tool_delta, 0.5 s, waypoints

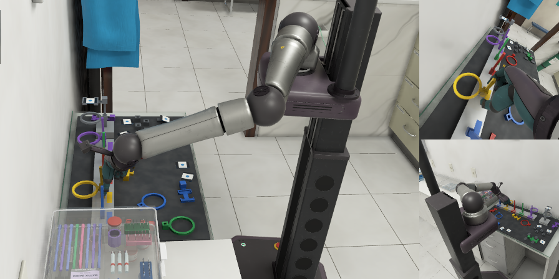R -210 936 1191, -24 97 -5, -13 1 99, 25, tips 15 19 124, 15 75 126, 6 43 73, -10 40 64, -21 39 58. Base. Camera 1812, 5 54 84, 100 -9 0

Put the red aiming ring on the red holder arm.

R467535485505500480500t500500500i500500500m500500500r500500503l500501502 B500500500
